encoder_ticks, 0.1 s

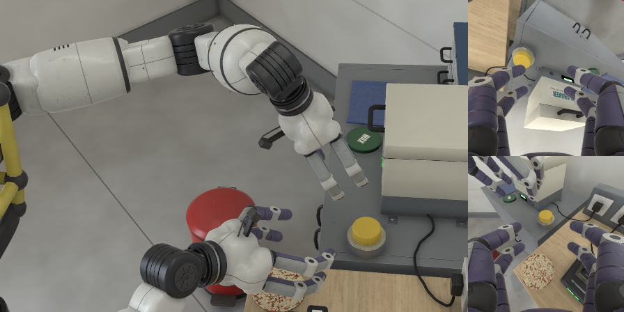R joints 65 20 -55 106 -131 64 -67, 819 103 158, 57 65 -50, 75 -66 0, 113, tips 29 -70 235, 29 69 235, -29 70 234, -29 -70 234. L joints 89 30 -63 86 -118 110 162, 874 318 187, 35 17 -92, -45 89 -1, 97, tips 30 62 234, 29 -61 235, -29 -61 235, -29 62 235. Torso joints 571. Camera 1012 -825 1353, -23 68 -69, 97 22 -10
2790,2278,1425,3249,553,2776,1290,113,29,-70,235,29,69,235,-29,70,234,-29,-70,234,3055,2391,1330,3022,707,3299,3886,97,30,62,234,29,-61,235,-29,-61,235,-29,62,235,571

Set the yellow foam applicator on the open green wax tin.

2791,2278,1425,3248,553,2776,1290,114,29,-69,235,29,69,235,-29,69,234,-29,-70,234,3075,2401,1310,3020,739,3297,3888,100,30,63,234,29,-63,235,-29,-63,235,-29,63,235,571
